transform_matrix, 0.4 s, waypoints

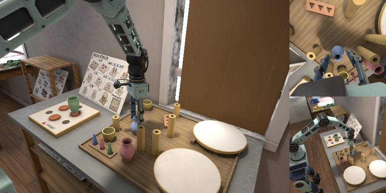R 603 29 91, -1 0 -100, -49 -87 1, 68. Base. Camera 55 -403 539, 73 52 -44, 59 -81 2
matrix: 0.873 -0.487 -0.015 0.603 -0.487 -0.873 -0.003 0.029 -0.011 0.010 -1.000 0.091; gripper: 0.068
base: 0.000 0.000 0.000

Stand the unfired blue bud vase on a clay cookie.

matrix: 0.874 -0.486 -0.010 0.602 -0.487 -0.874 -0.003 0.029 -0.007 0.008 -1.000 0.052
